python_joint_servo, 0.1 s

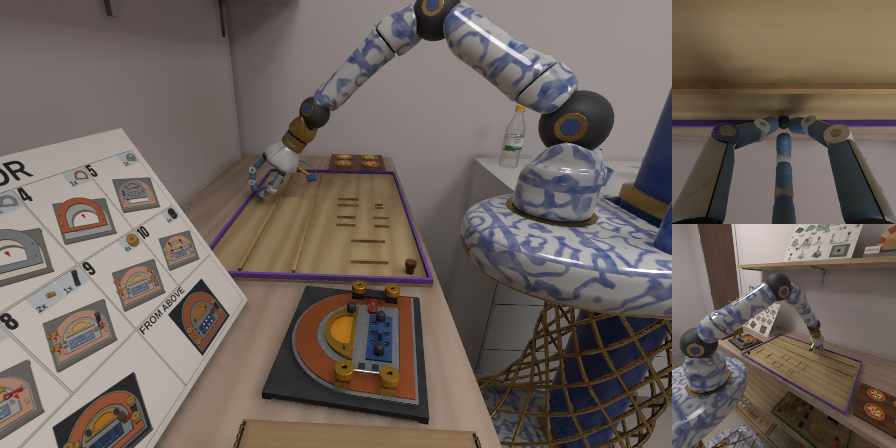R joints 35 51 20 87 5 11 -92, 703 -194 34, 60 1 -80, 39 87 30, 12, tips 0 -15 146, 12 7 146, -10 6 145. Torso joints 550. Base. Camera 451 669 348, 5 -90 -42, -100 -6 1
arm.servo_j([0.607, 0.890, 0.343, 1.511, 0.079, 0.190, -1.598])
arm.gripper.move(0.012)
arm.move_thumb(0.000, -0.015, 0.146)
arm.move_index(0.012, 0.007, 0.146)
arm.move_middle(-0.010, 0.006, 0.145)
torso.move(0.550)
base.move(0.000, 0.000, 0.000)

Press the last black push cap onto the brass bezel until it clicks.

arm.servo_j([0.518, 0.850, 0.298, 1.574, 0.092, 0.144, -1.534])
arm.gripper.move(0.009)
arm.move_thumb(0.000, -0.014, 0.145)
arm.move_index(0.010, 0.004, 0.145)
